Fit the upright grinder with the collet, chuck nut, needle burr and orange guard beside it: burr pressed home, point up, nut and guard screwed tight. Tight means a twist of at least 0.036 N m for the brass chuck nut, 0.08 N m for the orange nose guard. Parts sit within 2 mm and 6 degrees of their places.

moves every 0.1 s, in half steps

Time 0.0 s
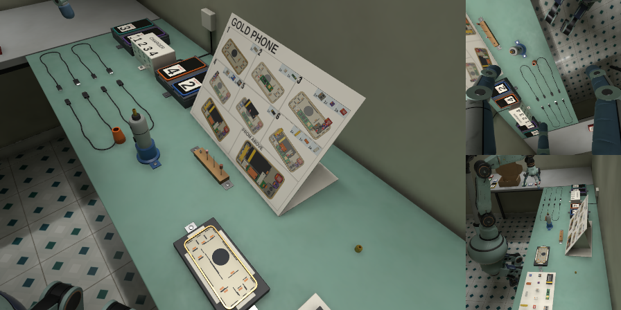C548 R412542377500600500404500529142t500418647i571541647m429541647e386485294

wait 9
R503502499t500501500i499500500m501500500
R516510499500498500500t500512500i490494500m510494500
R537520498500496500500
R564536496500492500500t500510499i491495499m509495499
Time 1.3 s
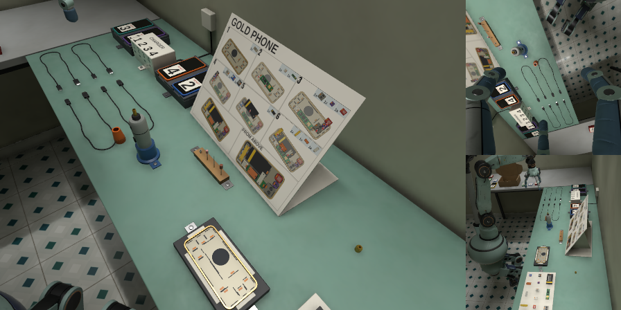C548 R416544377500600501404500528128t500428647i562536647m438536647e386485295

R586548494500488500500t500507499i491495499m509495499
R597554493500486500500t500506500i490494500m510494500
R601556494500484500500t500505500i490494500m510494500
R604558493501482498500t500506500i489494500m511494500
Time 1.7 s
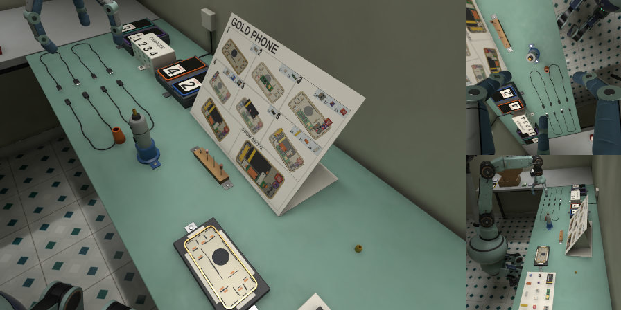C548 R436555375499600500402499518106t500436647i551530647m449530647e392487301

R604558493501482498500t500507500i490494500m510494500
R602558493501482498500t500508500i490494499m510494499
R599560494501482498500t500509500i490494495m510494495
R593566493499482497500t500509500i490494491m510494491
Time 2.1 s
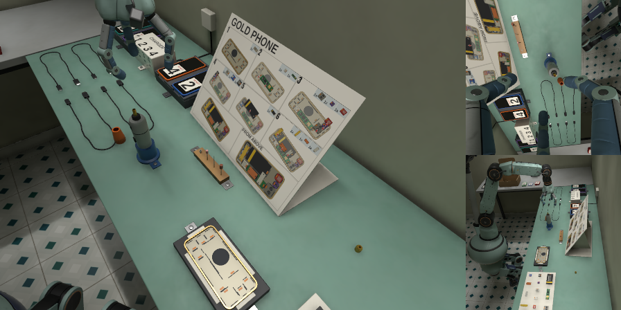C548 R458568374499600501400499504080t500446647i539522645m461522645e402492309

R586576494499484497500t500509500i488493488m512493488
R575588497501484498500t500511495i489494491m511494491
R564598496501484498500t500512492i490494495m510494495
R548606497501486498500t500512489i491495498m509495498
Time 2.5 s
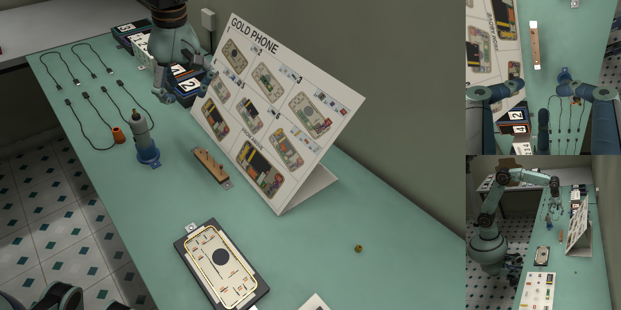C548 R475586373499600500400499492049t500460642i525514633m475514633e414500315

R534610499501490498500t500513490i489494499m511494499
R519608498i495497500m505497500
R510604498t500507498i495497500m505497500
R503582499t500505500
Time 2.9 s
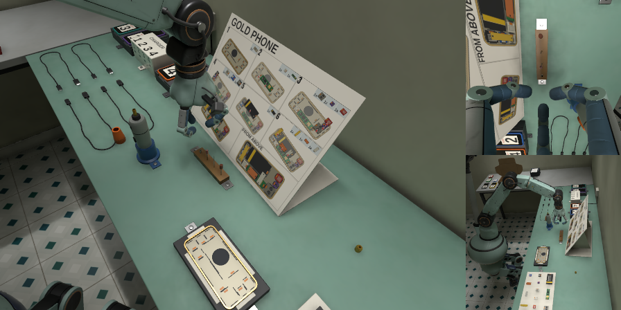C548 R480610372500600500401500488027t500473633i516509633m484509633e422508321

R500554500t500505500
R497526501t500506500
Rt500506500
Rt500505500
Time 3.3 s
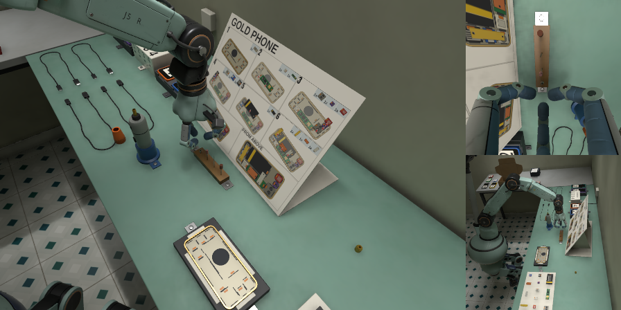C548 R480618372500600500401500488019t500480633i514508633m486508633e424511323

R500500500t500501499i498499499m502499499
R500504500t500502500i499500500m501500500
R502518501t500503498i496498497m504498497
R504536502t500502500i501500500m499500500
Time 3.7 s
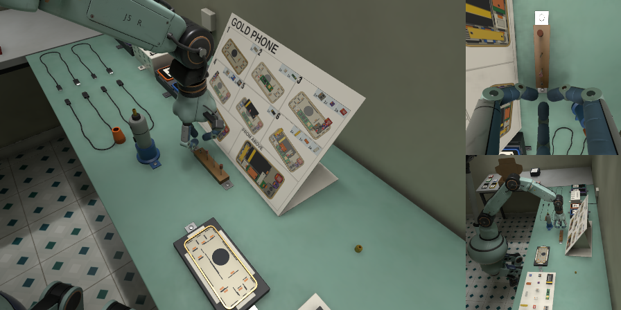C548 R480619372500600501401500488015t500483632i513508632m487508632e424512323

R504548502
R502550501
R500540500i501501501
R498526499
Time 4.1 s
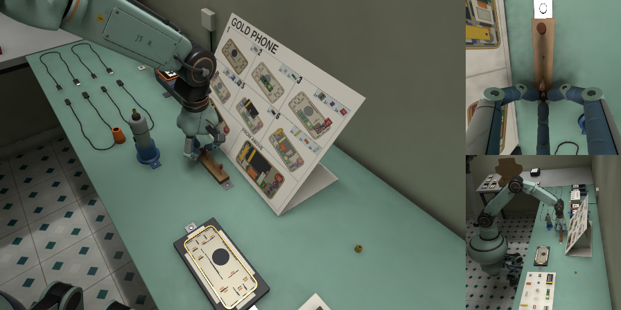C548 R481629373500600500401500488016t500484632i514508632m486508632e427516326

R498512499
hold
hold
R502498501t500505500i496498500m504498500
hold
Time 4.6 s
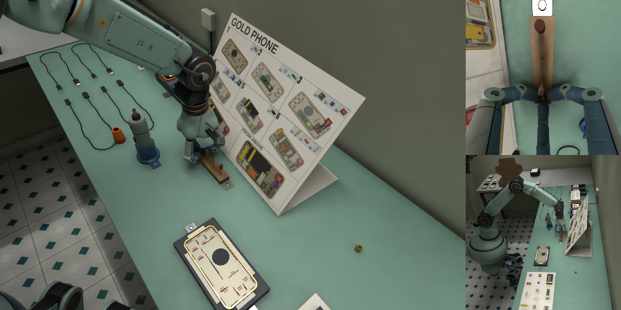C548 R481630372500600500401500488014t500485632i513508632m487507632e427517326

R500498500i496498500m504498500
Rt500504500i496497500m504498500
Rt500504500i496497500m504498500
Rt500504500i496497500m504498500
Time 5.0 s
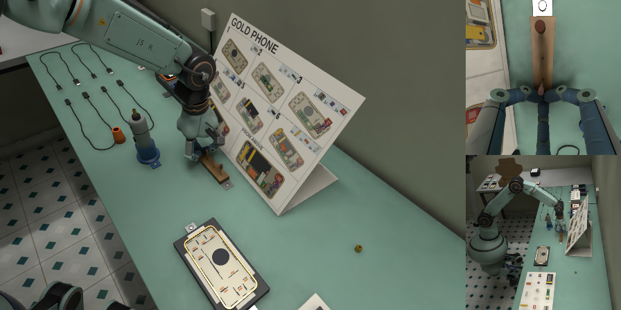C548 R481630372500600501401500488004t500491632i509505633m491505633e427517326

Rt500502498i495498497m504498497
Rt500509492i486492487m513492488
Rt500516486i479488477m521488478
Rt500517485i478487476m521487477
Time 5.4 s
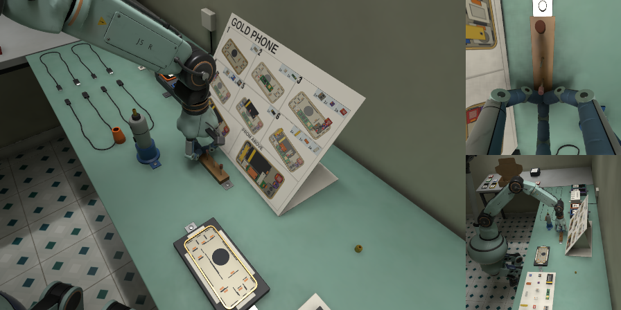C548 R481630372500600501401500488000t500492631i506504631m494504631e427517326

R500500500t500517486i479487477m521488478
R500492500
R500482500
R500470500
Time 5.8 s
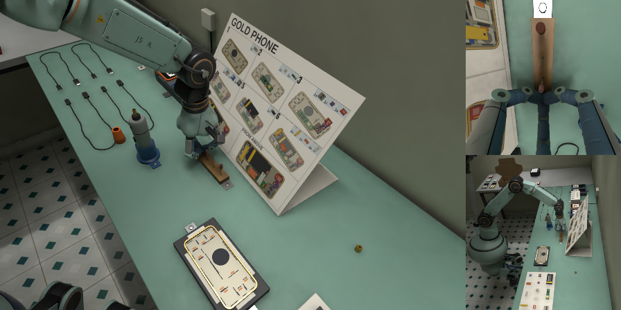C548 R481628372500600501401500488000t500492631i506504631m494504631e427516326

R500460500
R500440500
R500418500500502500500
R500406500500514500500
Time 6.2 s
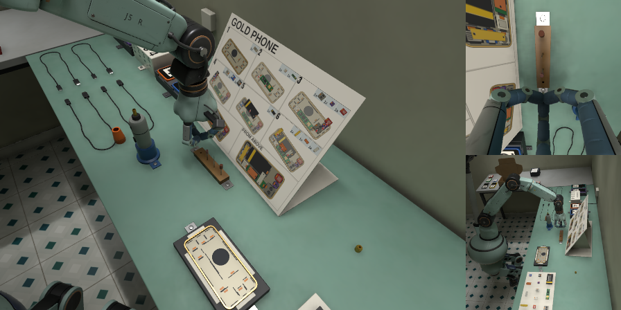C548 R481615373500600501401501488000t500492631i506504631m494504631e423510322

R500400500499534502500
R493402501499562502500
R479408501498588499500
R455428500498600499500
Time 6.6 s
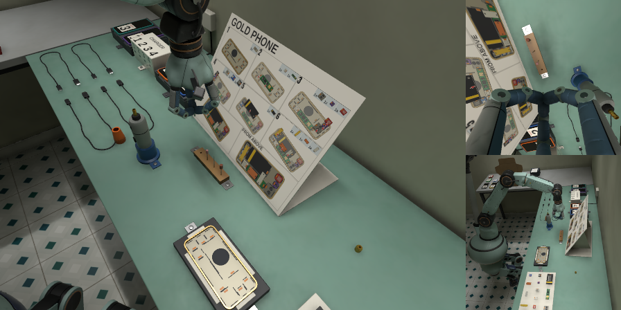C548 R479594372501600501405500531000t500492631i506504631m494504631e417503317

R435448501500606500500
R415472500499610502500
R404488499499608502500
R404496499499606502500i479485476m521487478
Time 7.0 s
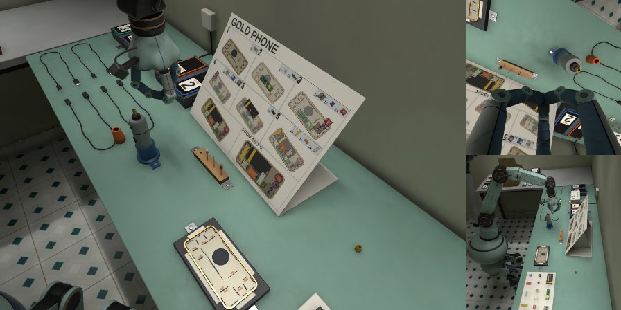C548 R461587373501600500456500590000t500492631i506504631m494504631e406495312

R415500500500596500500
R436504499500574500500
R460508500499546502500
R480506499499524502500
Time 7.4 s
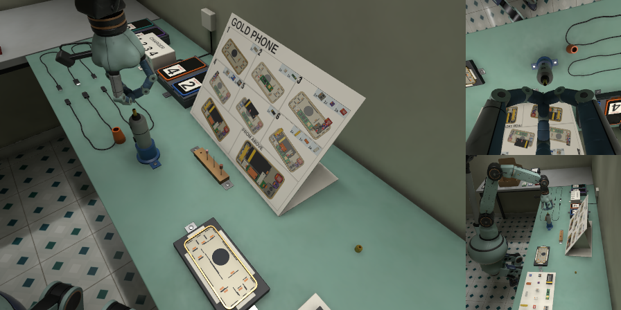C548 R447588373501600500510500599000t500492631i506504631m494504631e399491308

hold
hold
hold
R499504502
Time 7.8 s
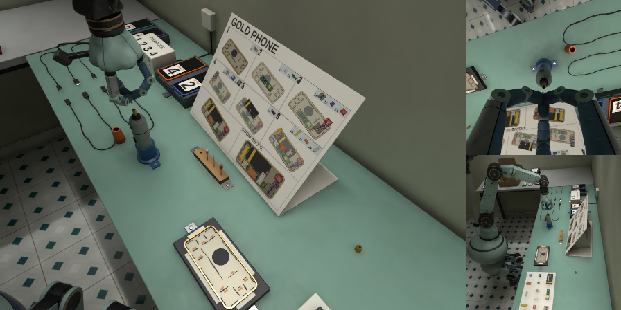C548 R446588373501600500514500599000t500492631i506504631m494504631e399491308

R499506502
R499508502
R500510500
R500510500
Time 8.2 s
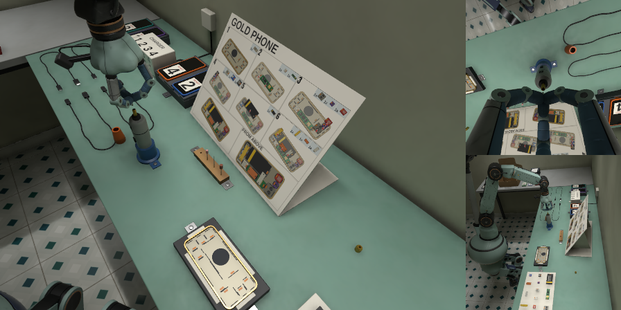C548 R446590373501600500513500599000t500492631i506504631m494504631e399492309

R500510500
R500510500
R500510500
R500510500
